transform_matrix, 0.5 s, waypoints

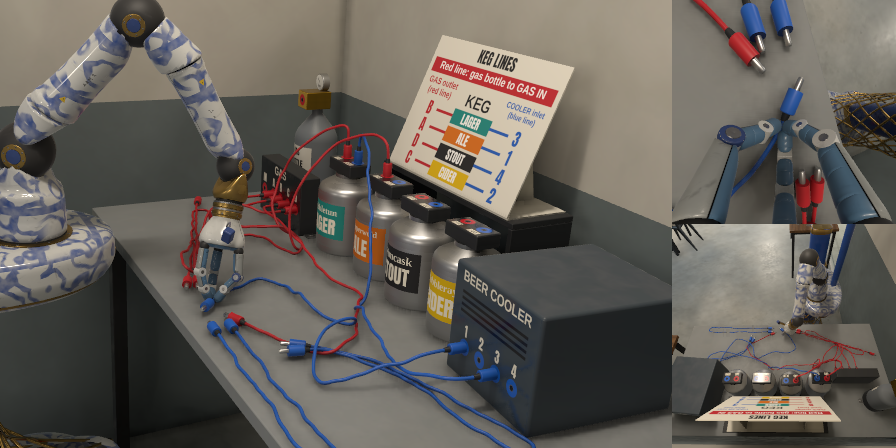R 350 -239 780, -28 -28 -92, -68 73 -1, 1, tips 0 -12 146, 5 3 147, -5 4 145. Base. Camera -202 -1684 1478, 46 82 -33, 88 -47 6
matrix: -0.676 -0.681 -0.281 0.350 -0.622 0.732 -0.278 -0.239 0.395 -0.013 -0.919 0.780; gripper: 0.001; thumb: 0.000 -0.012 0.146; index: 0.005 0.003 0.147; middle: -0.005 0.004 0.145
base: 0.000 0.000 0.000

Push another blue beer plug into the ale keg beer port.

matrix: -0.672 -0.682 -0.289 0.357 -0.623 0.732 -0.276 -0.231 0.399 -0.006 -0.917 0.842; gripper: 0.000; thumb: 0.000 -0.006 0.143; index: -0.006 -0.003 0.141; middle: 0.000 -0.001 0.141
